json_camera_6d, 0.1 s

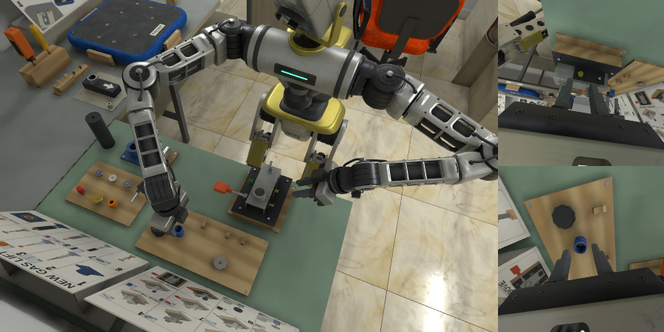R -206 169 895, -1 56 83, 38 -77 52, 40. L 143 65 900, -63 20 75, -38 76 -52, 30. Base. Camera 1665, 1 -56 -83
{"right": {"position": [-0.206, 0.169, 0.895], "rotation": [-0.925, -0.318, 0.206, 0.379, -0.766, 0.519], "gripper": 0.040}, "left": {"position": [0.143, 0.065, 0.900], "rotation": [0.674, 0.615, 0.410, -0.379, 0.764, -0.522], "gripper": 0.030}, "base": [0.000, 0.000, 0.000]}

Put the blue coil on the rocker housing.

{"right": {"position": [-0.206, 0.171, 0.898], "rotation": [-0.925, -0.318, 0.206, 0.379, -0.764, 0.522], "gripper": 0.040}, "left": {"position": [0.143, 0.065, 0.900], "rotation": [0.674, 0.613, 0.412, -0.378, 0.765, -0.521], "gripper": 0.030}, "base": [0.000, 0.000, 0.001]}
